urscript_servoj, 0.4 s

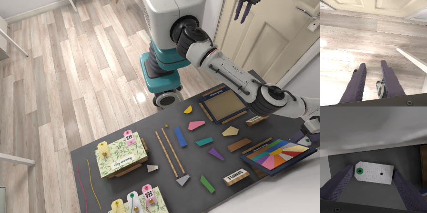R joints 72 63 -84 52 -99 76 -94, 477 -627 814, -1 -15 -99, -100 10 0, 94. L joints 86 25 -80 87 86 -98 86, 500 104 948, 0 0 -100, 42 -91 0, 34. Torso joints 360. Base. Camera -146 -680 1598, 5 47 -88, 96 -25 -9
servoj([1.2481, 1.1064, -1.4605, 0.9075, -1.7275, 1.3281, -1.6460]) # right
rq_move(68) # right
servoj([1.4989, 0.4362, -1.4007, 1.5118, 1.4967, -1.7058, 1.5002]) # left
rq_move(187) # left
set_torso([0.360])
set_base([0.000, 0.000, 0.0000])

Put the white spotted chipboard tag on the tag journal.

servoj([1.2610, 1.1192, -1.4601, 0.9365, -1.7358, 1.3428, -1.6294]) # right
rq_move(91) # right
servoj([1.4994, 0.4372, -1.4002, 1.5134, 1.4972, -1.7062, 1.5006]) # left
set_base([0.000, 0.000, -0.0001])
